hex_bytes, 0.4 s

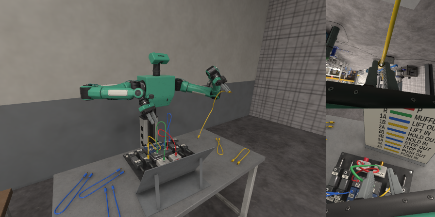R -54 366 930, 48 82 -31, -53 -1 -85, 28. L 489 193 1139, 47 63 -62, 79 1 61, 13. Base. Camera 706, 0 29 96, 100 -1 0

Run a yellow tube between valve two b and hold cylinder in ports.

7FE805802800800800BDB8905739958717F8869FFF800800800
